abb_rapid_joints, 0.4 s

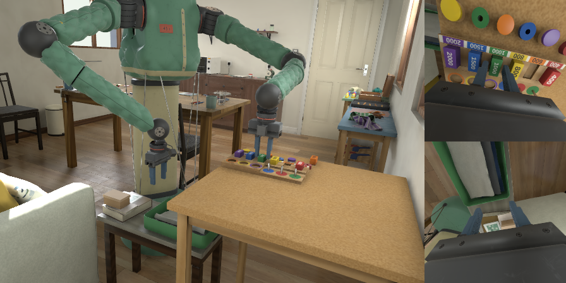R joints 72 45 -122 109 -123 54 45, 567 -224 641, 0 0 -100, 56 -83 0, 60. L joints 67 27 -86 81 70 -81 0, 852 70 805, 0 1 -100, 82 57 0, 31. Torso joints 758. Base. Camera 1693 -609 1151, -84 47 -28, 47 88 5
T_ROB_R: MoveAbsJ [72.0,44.9,-122.5,108.9,-123.0,53.9,44.6], vmax, fine, tool0;
T_ROB_R: g_MoveTo 59.7;
T_ROB_L: MoveAbsJ [66.9,26.6,-85.6,80.6,70.0,-80.7,-0.5], vmax, fine, tool0;
T_ROB_L: g_MoveTo 31.3;
Set_torso [758.2];
Set_base [0.0,0.0,0.0];

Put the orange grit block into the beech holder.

T_ROB_R: MoveAbsJ [72.1,45.0,-122.5,109.1,-122.9,54.0,44.6], vmax, fine, tool0;
T_ROB_L: MoveAbsJ [68.6,29.0,-85.0,82.2,71.7,-81.9,-1.7], vmax, fine, tool0;
Set_torso [756.7];
